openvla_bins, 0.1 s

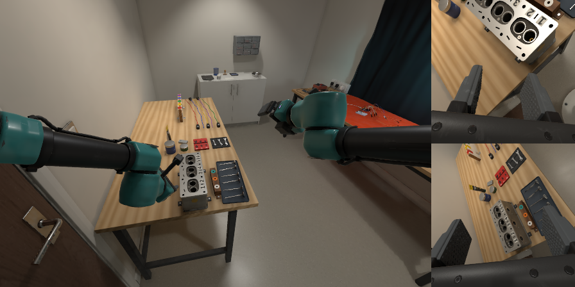R 197 -79 579, -27 -2 96, 80 55 24, 94. L -169 138 610, 9 14 99, 63 76 -17, 52. Camera 737, 0 -81 -59

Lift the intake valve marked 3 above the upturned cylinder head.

128 128 128 128 128 128 255 140 128 142 122 129 134 98
